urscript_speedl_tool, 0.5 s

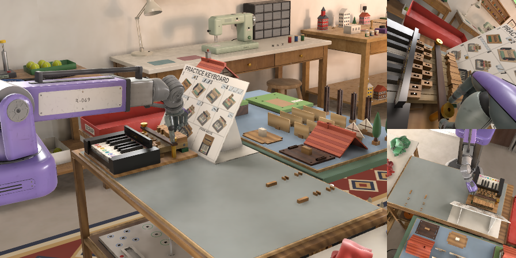R -94 615 1782, 1 100 -1, 4 1 100, 16, tips 14 23 122, 15 71 123, 6 37 87, -9 31 78, -18 32 70. Base. Camera 714, -1 31 95, 100 4 0

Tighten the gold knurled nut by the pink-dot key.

speedl(in_tool([0.000, 0.000, 0.000, 0.00, -0.01, -2.07]), a=5)
rq_move(212)
set_thumb([0.000, 0.000, 0.000])
set_index([0.000, 0.000, 0.000])
set_middle([0.000, 0.000, 0.000])
set_ring([0.000, 0.000, 0.000])
set_little([0.000, 0.000, 0.000])
set_base([0.000, 0.000, 0.000])
